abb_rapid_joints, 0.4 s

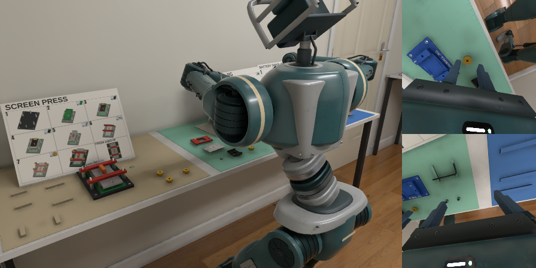R joints 96 77 -92 102 -87 94 -155, 417 -418 139, -1 1 -100, 0 -100 -1, 110. L joints 97 -12 -107 83 -80 73 137, 353 -142 58, 0 1 -100, -70 72 1, 39. Torso joints 346. Base. Camera -516 714 564, 77 -52 -37, -57 -82 -2
T_ROB_R: MoveAbsJ [95.5,77.0,-91.6,101.8,-87.5,93.7,-155.2], vmax, fine, tool0;
T_ROB_R: g_MoveTo 110.0;
T_ROB_L: MoveAbsJ [97.2,-12.3,-107.1,83.0,-80.2,73.0,136.8], vmax, fine, tool0;
T_ROB_L: g_MoveTo 38.9;
Set_torso [345.8];
Set_base [0.0,0.0,0.0];

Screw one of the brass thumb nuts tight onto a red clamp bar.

T_ROB_L: MoveAbsJ [96.0,-12.4,-108.4,82.0,-81.0,71.8,139.6], vmax, fine, tool0;
Set_base [0.1,-0.2,0.0];
